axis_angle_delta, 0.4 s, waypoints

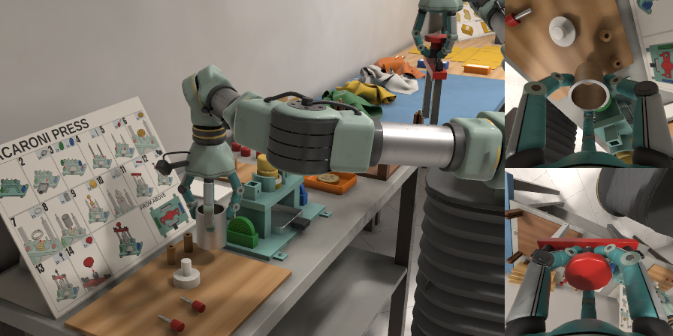R 275 -296 338, 0 0 -100, 24 97 0, 20, tips 0 -19 146, 16 8 145, -16 8 145. L 585 240 104, 0 0 -100, 99 -12 0, 50, tips 0 33 146, 28 -17 146, -28 -17 146. Base. Camera 102 1189 620, 36 -86 -37, -92 -39 0

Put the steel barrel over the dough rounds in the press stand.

right position: 0.0 0.0 0.2; rotation: 0.72 -0.70 -0.07 0.1; gripper: 3.5; thumb: 0.2 3.8 -2.8; index: -3.9 -2.7 -4.1; middle: 3.6 -2.5 -3.5
left position: -2.5 -12.2 11.6; rotation: 0.34 0.80 0.50 0.1; gripper: 3.5; thumb: 0.0 -2.3 -0.9; index: -2.7 1.6 -1.4; middle: 2.6 1.6 -1.3
base: 0.0 0.0 0.0
